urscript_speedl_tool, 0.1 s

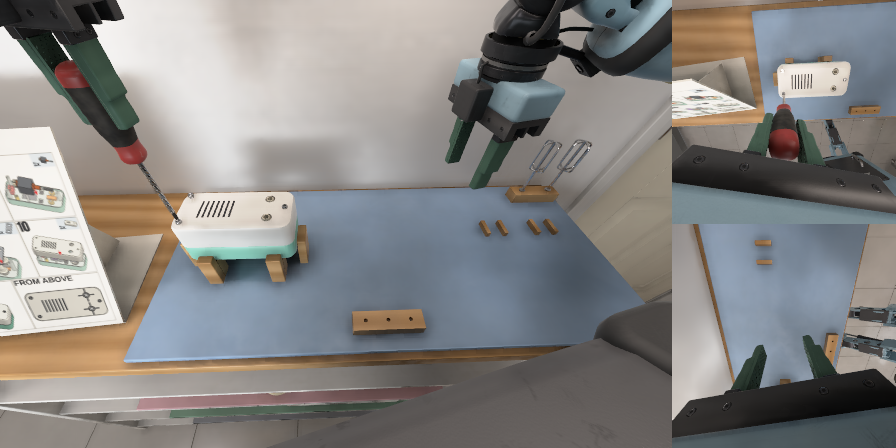R 185 219 307, 0 100 0, 26 0 -97, 52. L -232 119 259, 0 100 0, 97 0 -24, 31. Base. Head -15 48. Camera 428, 0 74 67, 100 0 0

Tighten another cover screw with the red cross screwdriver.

speedl(in_tool([0.000, 0.000, 0.000, 0.00, 0.00, 0.00]), a=5) # right
rq_move(135) # right
speedl(in_tool([0.000, 0.001, 0.047, 0.00, 0.01, 0.17]), a=5) # left
rq_move(214) # left
set_base([0.000, 0.000, 0.00])
set_head([0.00, 0.00])
